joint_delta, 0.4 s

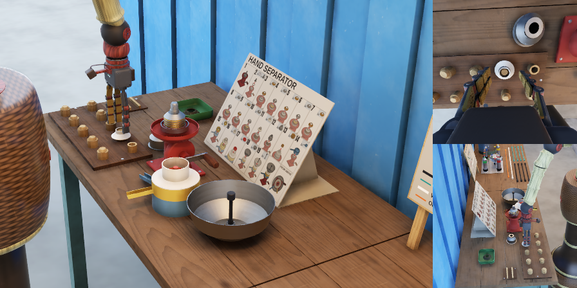R joints -35 40 42 77 0 21 32, 493 321 60, -1 0 -100, 4 -100 0, 71. Torso joints 372. Camera -122 -1538 956, 40 80 -45, 90 -44 1

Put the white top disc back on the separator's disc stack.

R501537503475501483499500
